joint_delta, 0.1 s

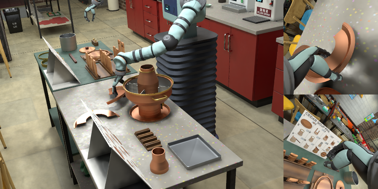R joints 48 85 -41 105 87 -81 76, 503 -413 1123, -1 0 -100, 96 -29 -1, 14, tips 12 26 104, 18 53 106, 4 53 105. L joints 47 32 -55 61 75 -77 40, 510 211 819, -42 16 -90, -86 24 44, 64, tips 12 -3 106, 18 -80 106, 4 -78 105. Torso joints 357. Base. Camera 1051 1978 1687, -31 -84 -44, -92 38 -7

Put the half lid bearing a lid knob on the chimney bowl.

R515487493492523474519516t500491500i500509500m500509500 L505498500507502490512483t502478499i499516500m500506500 B500500500
